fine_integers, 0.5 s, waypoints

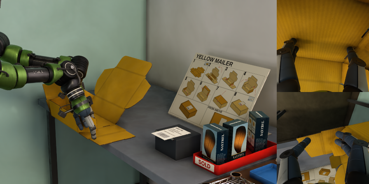R 358 -186 837, 32 15 -94, 1 99 17, 65, tips 0 -42 145, 12 41 147, -12 40 147. L 451 65 817, 19 0 -98, -9 100 -2, 126, tips 0 76 145, 12 -75 146, -12 -74 146. Base. Camera -318 -1533 1398, 54 80 -27, 83 -56 0
35782,-18647,83700,531,28089,2329,6526,0,-4188,14547,1152,4119,14657,-1151,3977,14664,45135,6547,81706,-1291,29437,-138,12610,0,7568,14523,1151,-7527,14621,-1152,-7394,14603,0,0,0

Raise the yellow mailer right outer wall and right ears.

38057,-16319,83900,619,28167,2318,6645,0,-4195,14542,1151,4094,14653,-1152,4060,14654,44975,6728,80869,-1265,29451,144,11890,0,6676,14919,1151,-5322,15222,-1152,-7386,14610,44,-13,1
